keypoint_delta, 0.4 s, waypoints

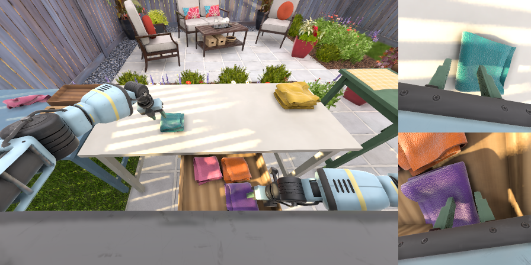R 245 654 156, -24 96 15, 97 24 0, 37. L -217 521 525, 17 95 27, 98 -19 5, 50. Base. Head 0 52. Camera 1361, 0 78 62, 100 0 0

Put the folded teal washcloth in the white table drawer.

R501489500502503500526501500 L500499500 B500500500 E501500
